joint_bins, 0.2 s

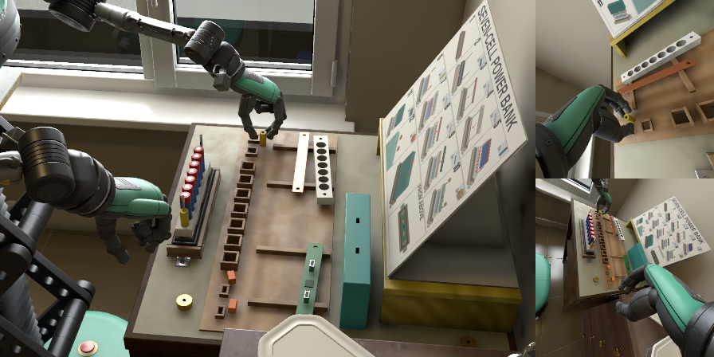R joints 83 96 -86 124 106 -52 -33, 378 -301 1022, 1 -1 -100, 61 79 0, 22, tips 15 29 124, 24 66 126, 6 65 126, -10 40 66, -21 39 60. L joints 13 40 -28 108 12 -72 52, 481 249 838, 0 -1 -100, -96 -27 1, 17, tips 15 -30 124, 24 -62 125, 6 -61 126, -10 -40 66, -22 -39 60. Torso joints 326. Base. Camera 626 -1024 1714, -8 79 -61, 99 11 0

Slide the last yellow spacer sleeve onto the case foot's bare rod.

128 128 128 128 128 128 128 57 128 128 128 128 128 128 128 128 128 128 128 128 128 128 128 128 128 128 126 127 130 128 27 128 127 128 128 130 128 128 130 128 128 128 128 128 128 128 128 128 128 128
